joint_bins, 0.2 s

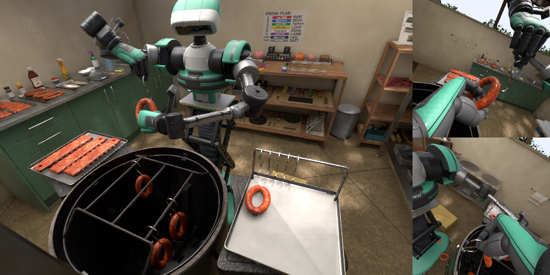R joints 111 30 -82 80 138 -89 -38, 400 -21 1329, -20 -2 -98, -19 98 1, 0, tips 13 41 124, 17 51 125, 6 44 67, -10 41 59, -21 40 53. L joints 73 34 -64 66 143 -84 -15, 463 48 1208, -75 -48 -46, -46 87 -15, 18, tips 15 -30 124, 23 -63 125, 6 -63 125, -10 -43 56, -22 -41 51. Torso joints 378. Base. Camera 958 571 1566, -71 -43 -56, -48 87 -6

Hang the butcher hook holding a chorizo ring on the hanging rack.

128 128 128 128 128 128 128 0 128 128 128 128 128 128 128 128 128 128 128 128 128 128 128 124 131 131 138 131 135 130 8 128 128 128 128 128 128 128 128 128 128 128 128 128 128 128 128 128 128 128
